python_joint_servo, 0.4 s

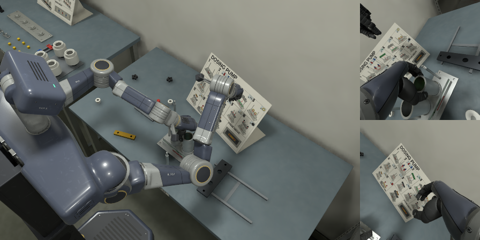R joints 24 70 -35 68 38 -89 6, 663 -217 1173, 0 1 -100, 98 18 0, 32, tips 15 23 124, 24 70 125, 6 70 125, -10 40 66, -22 39 59. L joints -4 81 -95 76 49 -63 60, 503 -154 1022, 2 2 -100, -87 50 0, 41, tips 14 -18 124, 24 -73 125, 6 -75 126, -10 -43 56, -22 -42 51. Torso joints 690. Base. Camera -69 -629 2123, 45 41 -79, 67 -74 0
right.servo_j([0.422, 1.225, -0.615, 1.188, 0.663, -1.547, 0.100])
right.gripper.move(0.032)
right.move_thumb(0.015, 0.023, 0.124)
right.move_index(0.024, 0.070, 0.125)
right.move_middle(0.006, 0.070, 0.125)
right.move_ring(-0.010, 0.040, 0.066)
right.move_little(-0.022, 0.039, 0.059)
left.servo_j([-0.068, 1.407, -1.651, 1.331, 0.852, -1.101, 1.053])
left.gripper.move(0.041)
left.move_thumb(0.014, -0.018, 0.124)
left.move_index(0.024, -0.073, 0.125)
left.move_middle(0.006, -0.075, 0.126)
left.move_ring(-0.010, -0.043, 0.056)
left.move_little(-0.022, -0.042, 0.051)
torso.move(0.690)
base.move(0.000, 0.000, 0.000)

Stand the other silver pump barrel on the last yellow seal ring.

right.servo_j([0.422, 1.225, -0.615, 1.189, 0.662, -1.547, 0.101])
right.move_thumb(0.015, 0.023, 0.125)
right.move_middle(0.007, 0.071, 0.125)
right.move_little(-0.021, 0.039, 0.059)
left.servo_j([-0.069, 1.400, -1.653, 1.331, 0.844, -1.098, 1.057])
left.gripper.move(0.030)
left.move_thumb(0.014, -0.017, 0.124)
left.move_index(0.024, -0.072, 0.125)
left.move_middle(0.006, -0.074, 0.126)
left.move_ring(-0.011, -0.042, 0.056)
